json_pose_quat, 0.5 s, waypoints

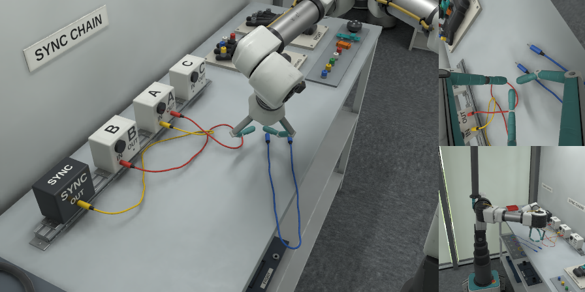R 494 -198 42, 35 -46 -82, -46 68 -57, 22, tips 0 -18 167, 15 8 168, -15 9 168. Base. Camera 90 590 714, 42 -64 -64, -83 -55 0
{"arm": {"position": [0.494, -0.198, 0.042], "rotation": [0.103, -0.285, 0.910, -0.282], "gripper": 0.022, "thumb": [0.000, -0.018, 0.167], "index": [0.015, 0.008, 0.168], "middle": [-0.015, 0.009, 0.168]}, "base": [0.000, 0.000, 0.000]}

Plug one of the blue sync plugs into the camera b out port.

{"arm": {"position": [0.473, -0.207, 0.026], "rotation": [0.077, -0.254, 0.922, -0.281]}}
